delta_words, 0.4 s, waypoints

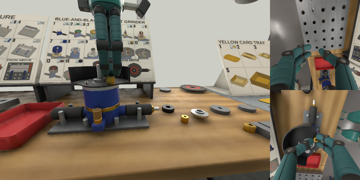R -52 12 212, 0 100 -1, 28 -1 -96, 6, tips 0 -12 146, 12 11 147, -12 11 146. L -479 -46 132, 0 100 0, 7 0 100, 19, tips 0 19 145, 12 -18 146, -12 -18 147. Base. Head -6 16. Camera 149, 0 27 96, 100 0 0

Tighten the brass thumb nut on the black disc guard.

R right 0 tipnear 2 cw 7 open 10t500495500i500505500m500505501 L up 1 tipaway 0 open 1t500501500i500499500m500500500 B500500500
